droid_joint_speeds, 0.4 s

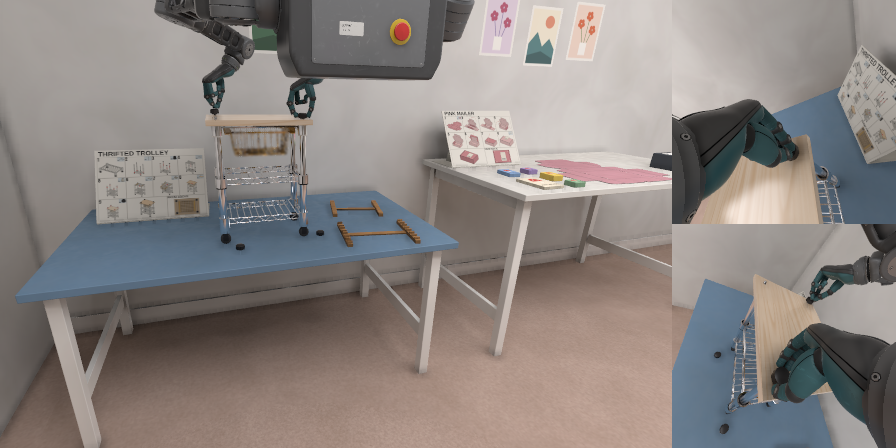R joints 118 25 -128 120 68 -27 51, 429 20 443, 1 -1 -100, 52 85 0, 28, tips 15 24 124, 24 66 126, 7 69 125, -10 40 66. L joints 97 27 -110 66 82 -107 144, 618 290 460, 1 -1 -100, 31 -95 2, 0, tips 15 -42 124, 24 -50 125, 6 -50 125, -10 -42 60. Torso joints 445. Base. Camera -856 325 529, 89 -30 -34, -31 -95 2

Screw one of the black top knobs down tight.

[-0.19, 0.01, 0.25, 0.13, -0.52, -0.72, 1.06, 0.75, 0.000, -0.005, 0.000, 0.001, 0.001, 0.001, 0.000, -0.020, 0.001, 0.000, 0.000, 0.000, 0.00, 0.00, 0.00, 0.00, 0.00, 0.00, 0.00, 1.00, 0.000, 0.000, 0.000, 0.000, 0.000, 0.000, 0.000, 0.000, 0.000, 0.000, 0.000, 0.000, 0.000, 0.000, 0.000, 0.000]
